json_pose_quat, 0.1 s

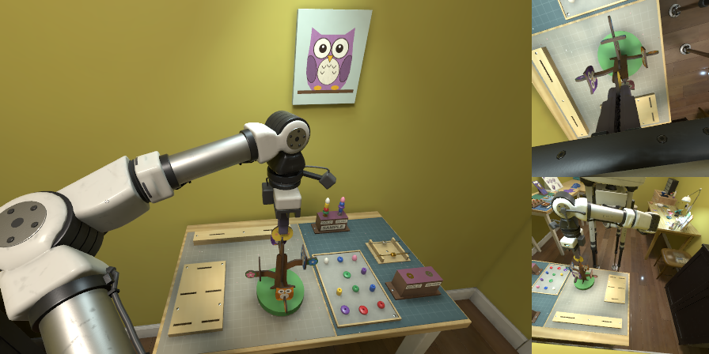R 607 -189 251, 0 -1 -100, -97 24 0, 3. Base. Camera 256 -29 607, 82 -28 -50, -32 -95 0
{"arm": {"position": [0.607, -0.189, 0.251], "rotation": [0.002, 0.615, -0.789, 0.004], "gripper": 0.003}, "base": [0.000, 0.000, 0.000]}

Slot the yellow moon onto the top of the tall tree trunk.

{"arm": {"position": [0.607, -0.190, 0.247], "gripper": 0.000}}
